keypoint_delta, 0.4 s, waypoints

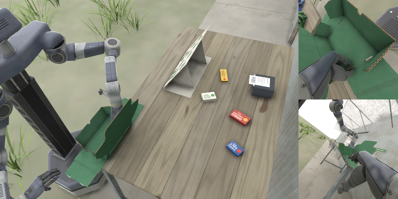R -590 1101 435, 44 72 54, 45 -70 55, 96, tips 15 -10 124, 21 105 125, 4 105 126, -12 105 122, -28 100 104. L -245 1065 761, 33 90 27, 39 -39 83, 22, tips 21 -44 123, 21 -58 124, 5 -103 124, -13 -107 122, -28 -103 103. Base. Camera 1922, -7 76 64, 100 9 0

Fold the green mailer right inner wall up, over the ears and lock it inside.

R517584503515491518505476507t500499500i500500500m500501500r500500500l499504498 L509511514480520465492501491t501483492i500508497m499495500r500501499l500499499 B500500500
